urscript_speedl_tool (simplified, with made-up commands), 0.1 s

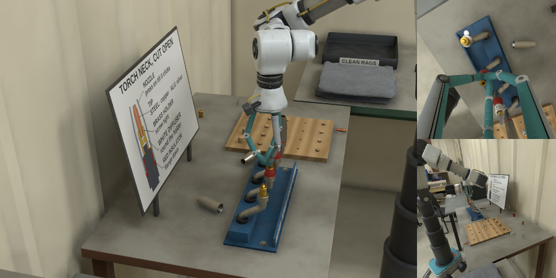R 126 701 1166, -1 100 0, -32 0 95, 1, tips 0 -9 198, 3 -4 196, 4 5 196. Base. Camera 869, -1 48 88, 100 2 0

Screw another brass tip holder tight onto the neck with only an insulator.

speedl(in_tool([-0.012, 0.000, -0.003, -0.02, -0.05, -1.38]), a=5)
rq_move(255)
set_thumb([0.000, -0.090, 0.031])
set_index([0.120, 0.065, 0.048])
set_middle([-0.117, 0.072, 0.051])
set_base([0.000, 0.000, 0.00])
